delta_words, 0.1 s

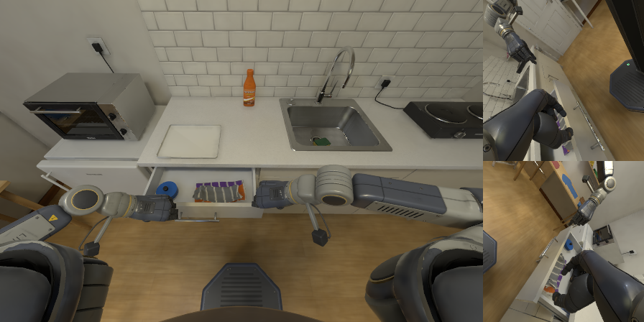R 78 496 216, 0 96 30, -100 0 0, 23, tips 15 21 124, 15 73 125, 6 44 74, -10 40 66, -21 39 60. L -247 545 193, 0 97 25, -100 0 1, 12, tips 15 -27 124, 15 -67 125, 7 -43 75, -10 -41 66, -22 -39 59. Base. Head 0 52. Camera 1540, 0 78 62, 100 0 0

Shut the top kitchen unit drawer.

R down 1 away 2 tipaway 0t500500500i499500500m500500500r500501500l500500500 L down 3 away 2 tipaway 0 close 2t500498500i500503500m500500500r500500500l500500500
